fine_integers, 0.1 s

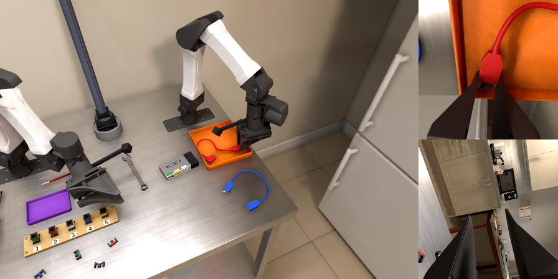R 397 -25 961, 98 22 -3, 3 -2 100, 39. L 295 397 852, 1 4 -100, -98 19 0, 21. Camera 871 10 1601, -63 29 -72, 42 91 0
39748,-2506,96092,11406,13809,13765,3934,29492,39691,85249,-19760,24039,419,2082

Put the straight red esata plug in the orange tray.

39752,-2502,96096,11416,13786,13757,3934,29222,39489,84173,-18900,24659,393,3268
